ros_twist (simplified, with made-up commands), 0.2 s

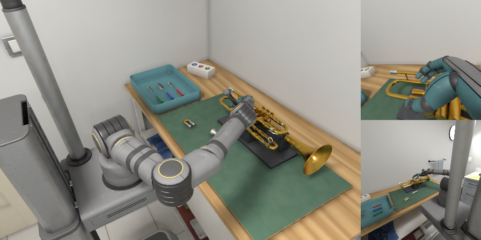R 528 25 187, 1 86 -51, 100 -1 1, 41, tips 12 12 104, 20 65 105, 5 66 105. Base. Camera -11 -626 747, 33 73 -60, 88 -47 -8

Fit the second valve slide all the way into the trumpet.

twist: {linear: {x: -0.002, y: -0.009, z: -0.014}, angular: {x: 0.00, y: 0.00, z: 0.00}}
gripper: {position: 0.041}
thumb: {thumb_x: 0.000, thumb_y: 0.000, thumb_z: 0.000}
index: {index_x: 0.000, index_y: 0.000, index_z: 0.000}
middle: {middle_x: 0.000, middle_y: 0.000, middle_z: 0.000}
cmd_vel: {linear: {x: 0.000, y: 0.000}, angular: {z: 0.00}}
